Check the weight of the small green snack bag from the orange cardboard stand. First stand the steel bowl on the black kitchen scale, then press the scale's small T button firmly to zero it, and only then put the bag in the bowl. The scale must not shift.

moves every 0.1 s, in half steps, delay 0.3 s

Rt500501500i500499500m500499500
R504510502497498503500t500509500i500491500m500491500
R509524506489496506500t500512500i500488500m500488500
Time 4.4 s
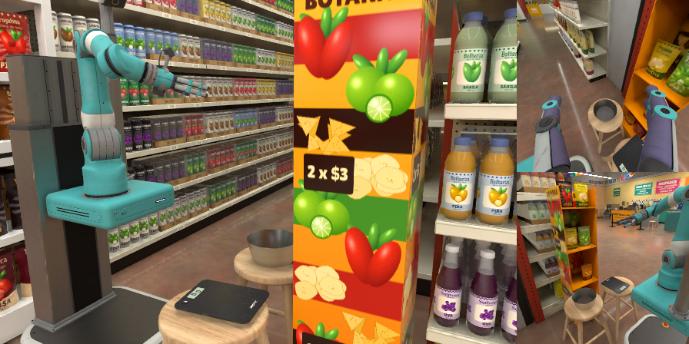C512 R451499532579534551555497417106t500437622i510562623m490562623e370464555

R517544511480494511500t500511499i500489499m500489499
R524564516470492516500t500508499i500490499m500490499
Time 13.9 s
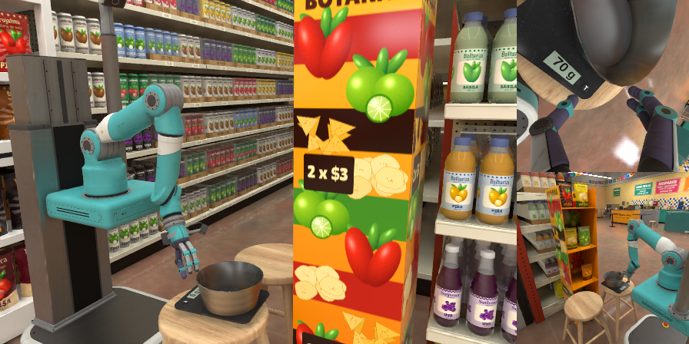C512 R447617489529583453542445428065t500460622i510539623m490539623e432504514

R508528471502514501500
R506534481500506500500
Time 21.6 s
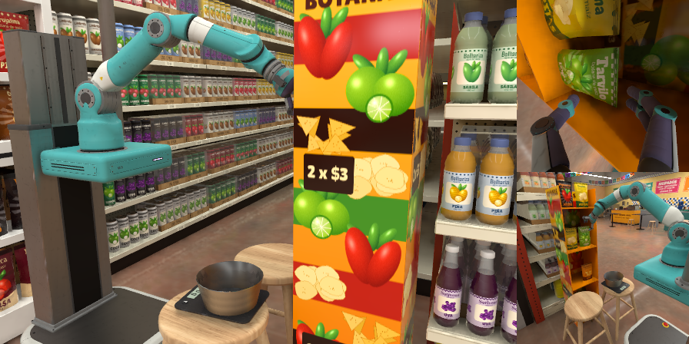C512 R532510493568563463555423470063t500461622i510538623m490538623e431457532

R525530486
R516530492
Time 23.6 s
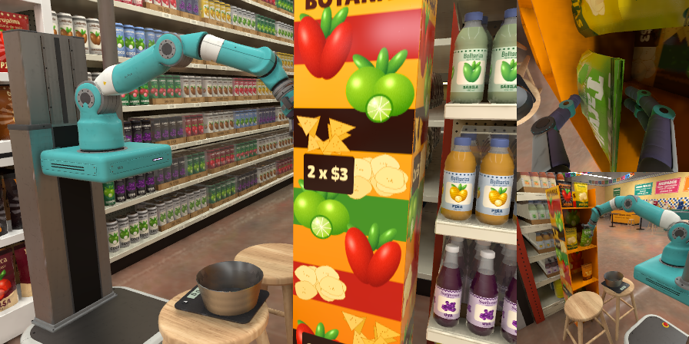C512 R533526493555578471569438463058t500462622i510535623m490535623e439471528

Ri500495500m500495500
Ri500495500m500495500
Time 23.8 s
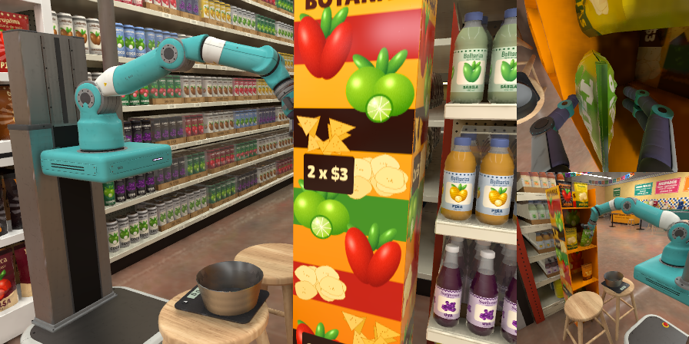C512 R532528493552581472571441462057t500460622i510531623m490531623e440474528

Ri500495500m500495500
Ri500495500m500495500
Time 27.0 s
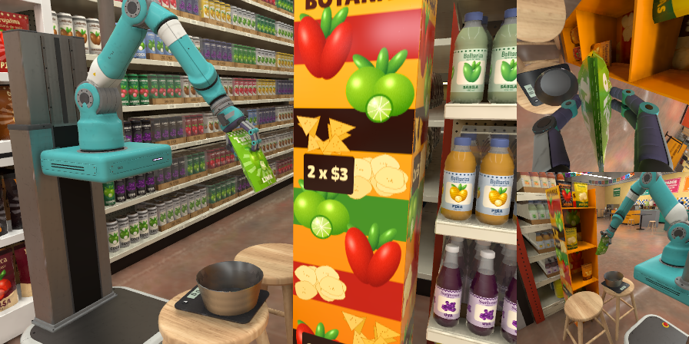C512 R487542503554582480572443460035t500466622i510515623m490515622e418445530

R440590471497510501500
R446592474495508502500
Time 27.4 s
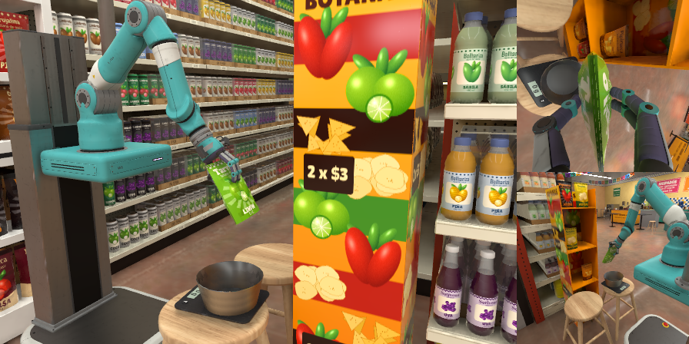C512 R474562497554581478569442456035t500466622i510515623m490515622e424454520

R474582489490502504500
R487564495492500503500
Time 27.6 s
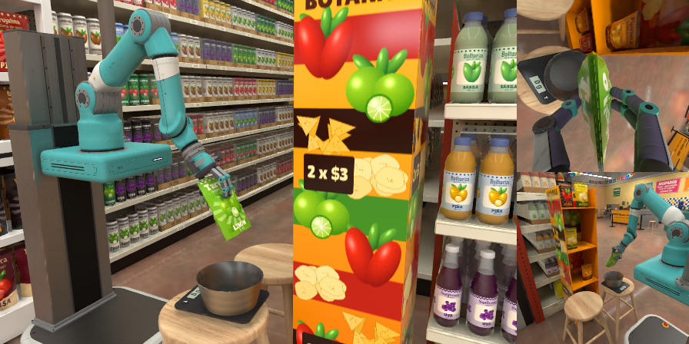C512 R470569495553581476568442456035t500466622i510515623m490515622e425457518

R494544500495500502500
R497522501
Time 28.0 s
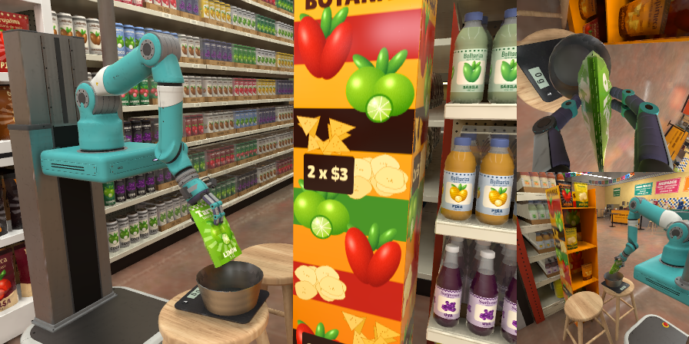C512 R465585493551581470569441458035t500466622i510515623m490515622e432472512

hold
R500500500499500502500
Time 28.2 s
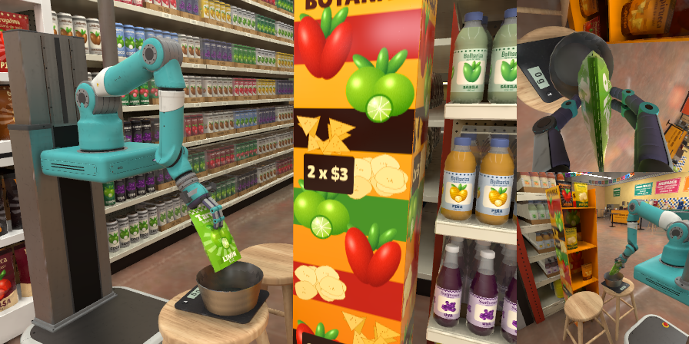C512 R465587493550581470569441458035t500466622i510515623m490515622e434475512

R506508496502500505500i500492497m500493498
R514518493506500511500
R521530487512500518500
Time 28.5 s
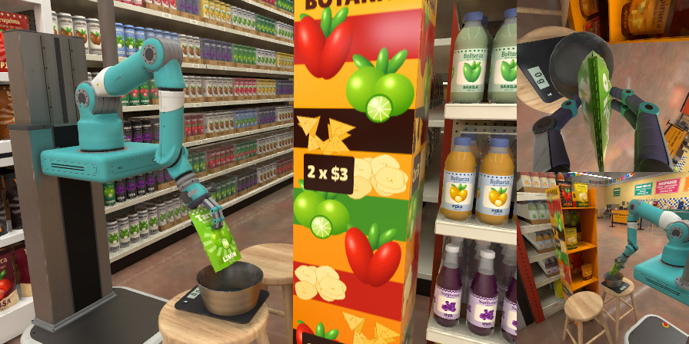C512 R465587493550581470569441458035t500466622i510515623m490515622e434475512

R523534486514500523500
R526538485517498528500
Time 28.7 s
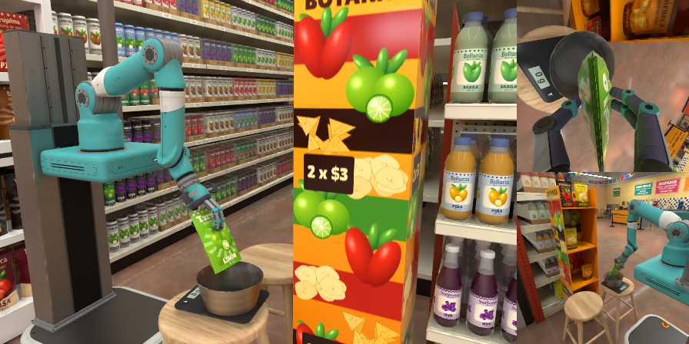C512 R466588492548583471571444457035t500466622i510515622m490515622e434476512

R528538483518498531500
R526538483518498531500
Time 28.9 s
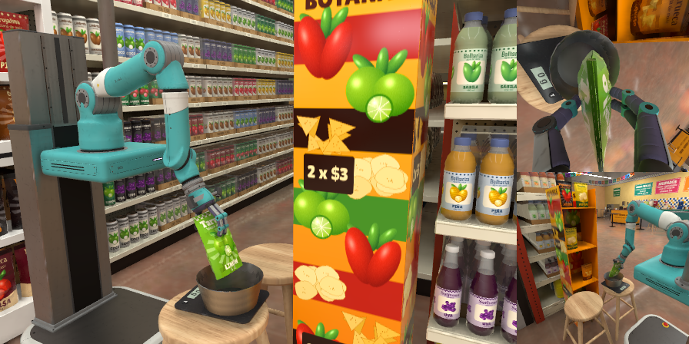C512 R468592491542587475575451455034t500466622i510515622m490515622e434477511

R523536486517500528500
R520534489512500522500
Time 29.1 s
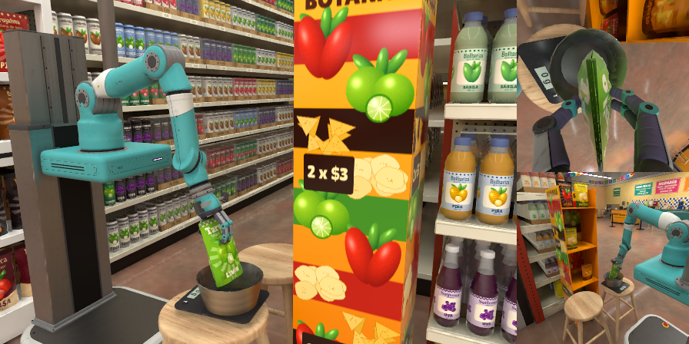C512 R471596489533592480580462453034t500466622i510515622m490515622e435480511

R516530492509500515500
R509526495506500507500
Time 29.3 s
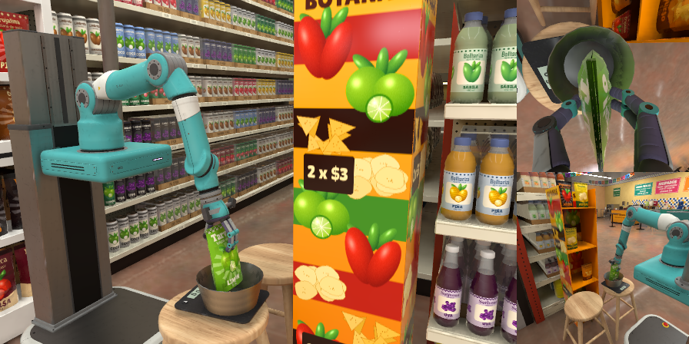C512 R474601487520597488584477451034t500466622i510515622m490515622e437488510

R503522499
R500514500
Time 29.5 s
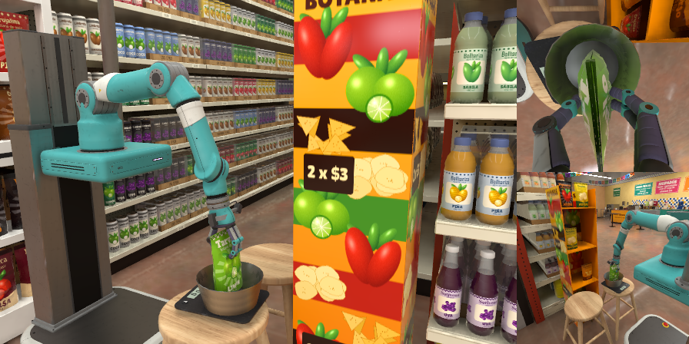C512 R475604487515598490585482451034t500466622i510515622m490515622e437490510

hold
hold
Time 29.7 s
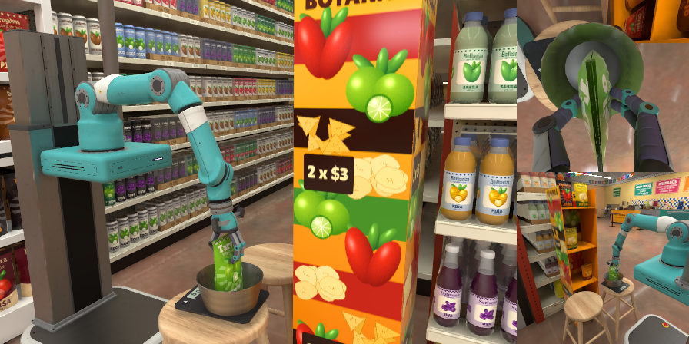C512 R476607486513599492585485450034t500466622i510515622m490515622e438496509

hold
R500500500t500506500i500496499m500497500
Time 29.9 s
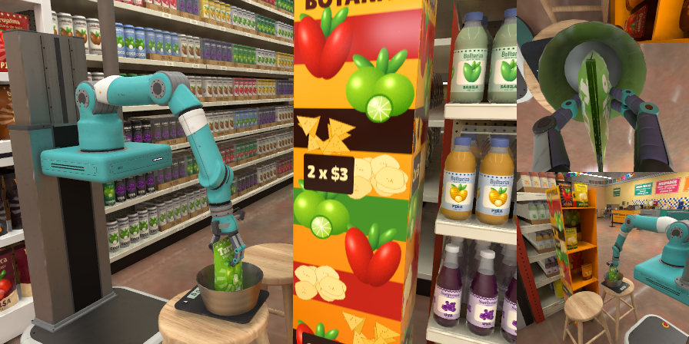C512 R476608486513599492585485450034t500466622i510515622m490515622e438497509

R500502500t500501500i500499500m500499500
R500502500t500498500i500502500m500501500
Rt500497500i500503500m500503500
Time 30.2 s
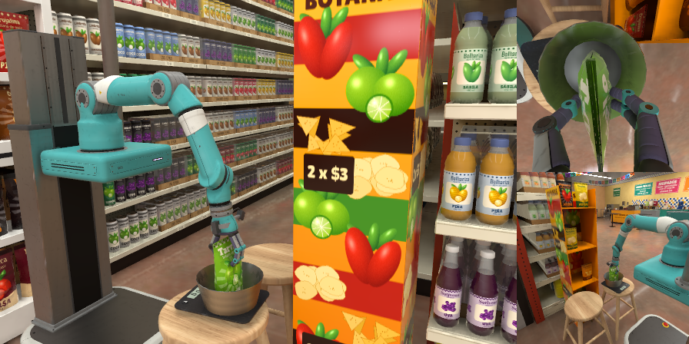C512 R476608486513599492585485450034t500466622i510515622m490515622e438497509

Rt500497500i500504500m500504500
R500496500t500493500i500512500m500512500
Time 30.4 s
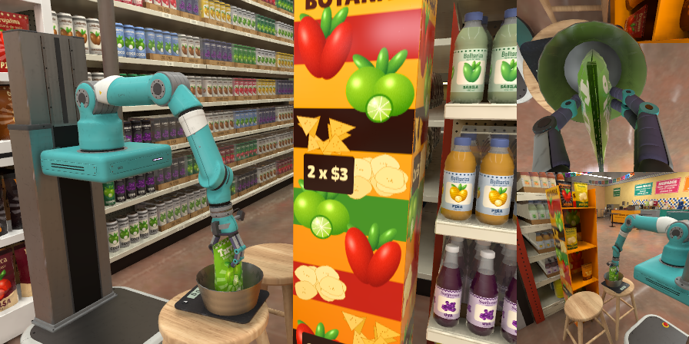C512 R476609486513599492585485450036t500465622i510516623m490516623e438497509

R500482500t500486500i500523500m500524500
R497464501t500484500i500525500m500526500
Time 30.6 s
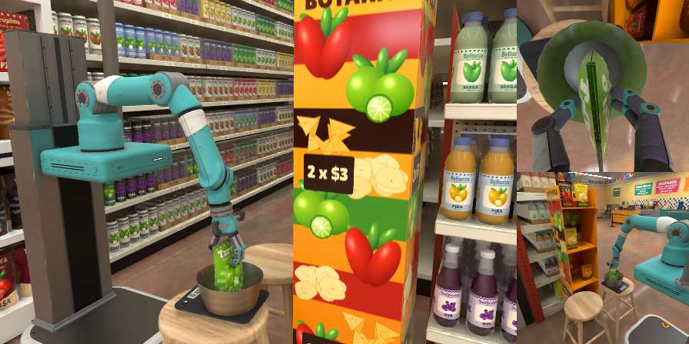C512 R476609486513599492585484450040t500463622i510518623m490517623e438497509

R497446503t500490500i500519500
R497434503t500498500
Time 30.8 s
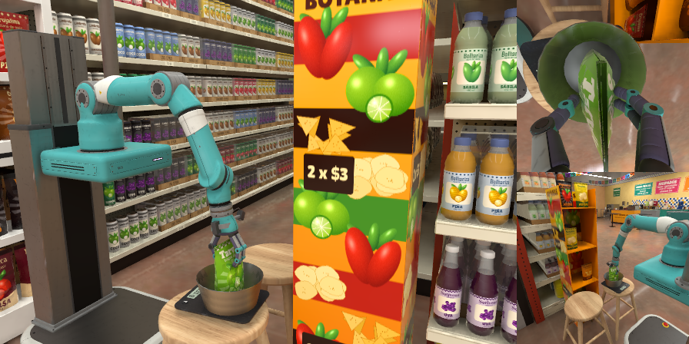C512 R476608486513599492585485450050t500460622i510524623m490524623e438497509

R495430502t500504500
R492428503
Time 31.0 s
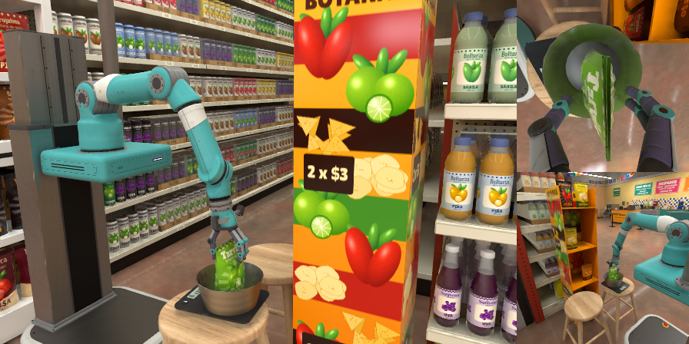C512 R476602486514599492585484450080t500448622i510542623m490543624e437490510

R489428506496500494500t500503500
R484430508491502485500
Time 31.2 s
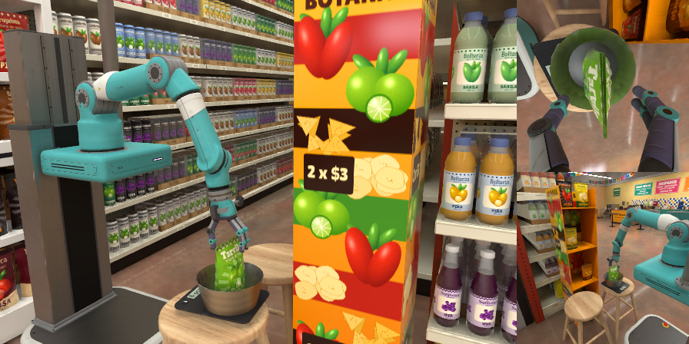C512 R475596487514599492585484450083t500448622i510546623m490546623e437487510

R478434512486502477500
R475438514483502472500
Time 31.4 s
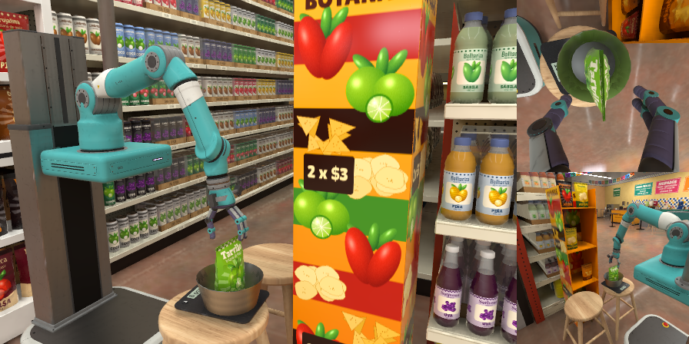C512 R474588487514599492585484450081t500451622i510546623m490546623e435480511

R477444514483502472500
R479452513486502475500
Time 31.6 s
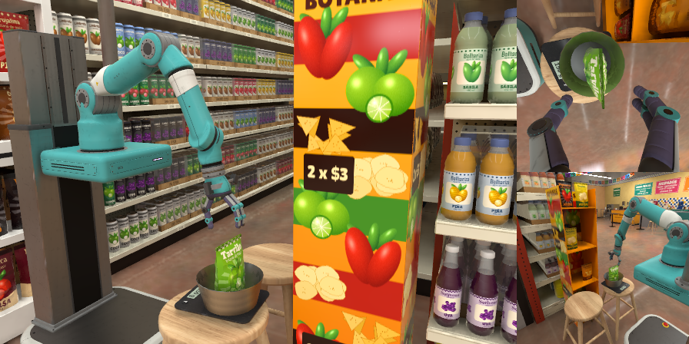C512 R473581488521597487584476451080t500452622i510546623m490546623e432472512

R483460510489502480500
R486470507493500486500
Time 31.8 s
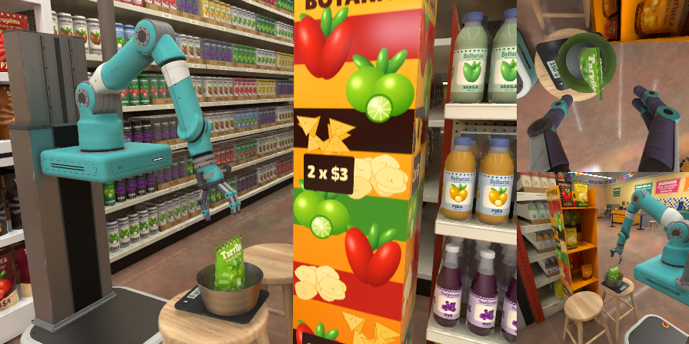C512 R470575489531593481580464452080t500452622i510546623m490546623e429464515

R492484503496500494500
hold
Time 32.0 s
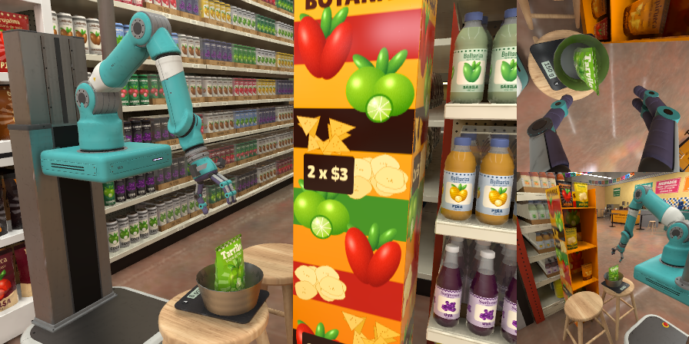C512 R468570491539589477576455453080t500452622i510546623m490546623e426459516

hold
R502500501
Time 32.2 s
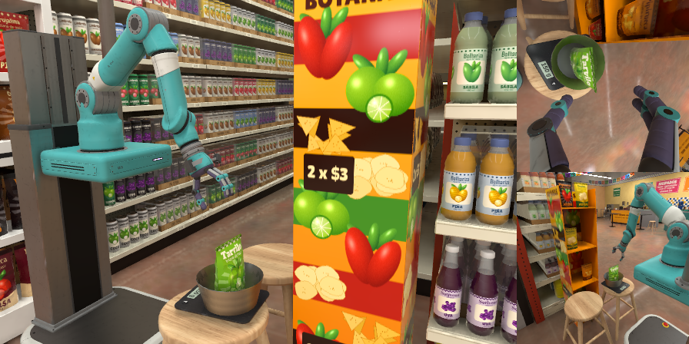C512 R467567491542587474574450455080t500452622i510546623m490546623e424456517

hold
hold
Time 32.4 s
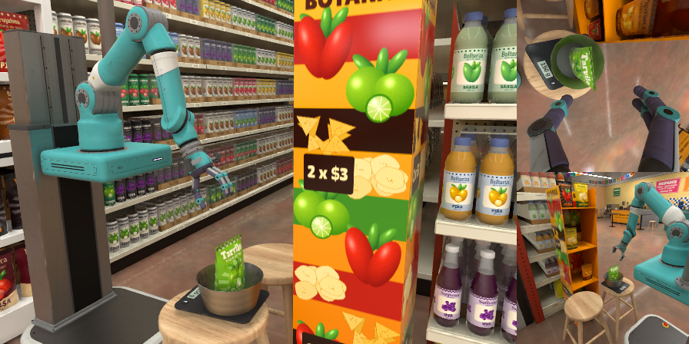C512 R467567491542587474574450455080t500452622i510546623m490546623e424455518

hold
hold
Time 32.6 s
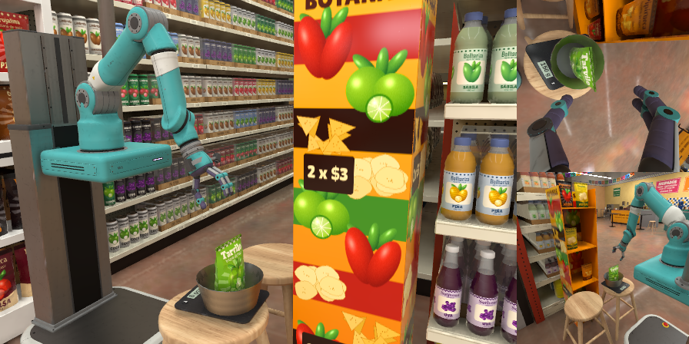C512 R467567491542587474574450455080t500452622i510546623m490546623e424455518

hold
hold
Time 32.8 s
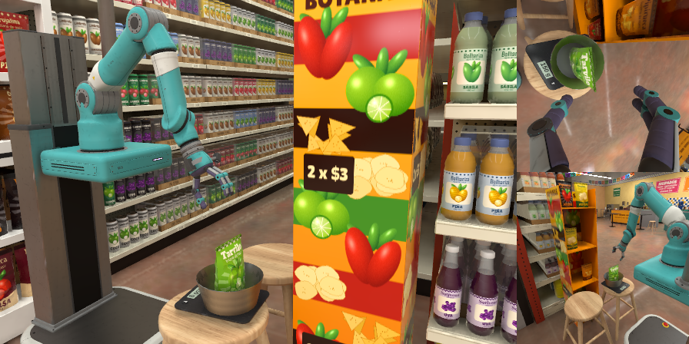C512 R467567491542587474574450455080t500452622i510546623m490546623e424455518

hold
hold
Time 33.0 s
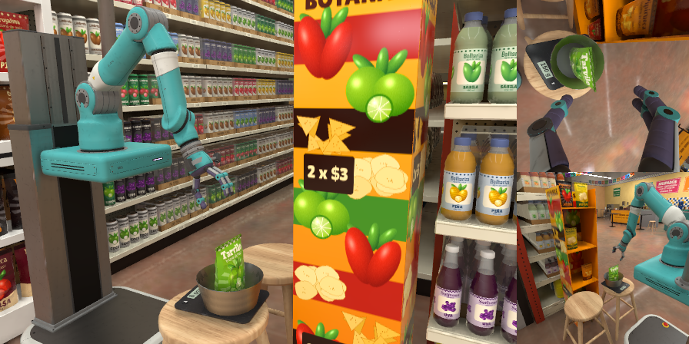C512 R467567491542587474574450455080t500452622i510546623m490546623e424455518

done
